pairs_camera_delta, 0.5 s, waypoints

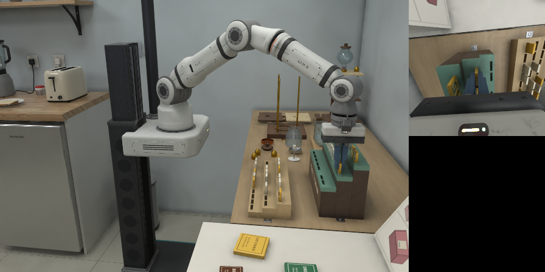R 396 83 1062, 3 95 31, -98 -3 18, 5. Base. Camera 577, -3 -95 -31

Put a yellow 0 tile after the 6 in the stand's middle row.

position x=+0 y=+1 z=+0 rotation rx=+0.0 ry=+0.1 rz=+0.1 grip=+12 | base forward=+0 left=+0 turn_left=+0.0
